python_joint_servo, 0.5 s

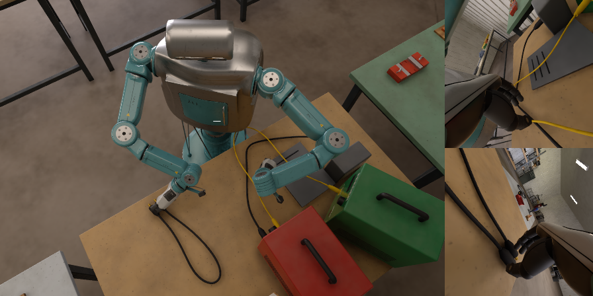R joints 83 3 -101 82 35 -111 101, 527 -79 42, 0 -42 -91, 88 -44 20, 34, tips 15 23 125, 21 71 125, 4 71 126. L joints 80 62 -75 114 114 -110 -141, 333 286 125, -2 -26 -97, 98 -21 4, 34, tips 15 -22 125, 21 -71 125, 4 -72 125. Torso joints 269. Base. Camera 789 265 1334, -40 -12 -91, -26 97 -1
right.servo_j([1.450, 0.047, -1.770, 1.429, 0.619, -1.943, 1.762])
right.gripper.move(0.034)
right.move_thumb(0.015, 0.023, 0.125)
right.move_index(0.021, 0.071, 0.125)
right.move_middle(0.004, 0.071, 0.126)
left.servo_j([1.389, 1.086, -1.308, 1.983, 1.989, -1.926, -2.458])
left.gripper.move(0.034)
left.move_thumb(0.015, -0.022, 0.125)
left.move_index(0.021, -0.071, 0.125)
left.move_middle(0.004, -0.072, 0.125)
torso.move(0.269)
base.move(0.000, 0.000, 0.000)

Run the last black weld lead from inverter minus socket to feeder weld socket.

right.servo_j([1.414, 0.026, -1.787, 1.408, 0.590, -1.938, 1.786])
right.gripper.move(0.033)
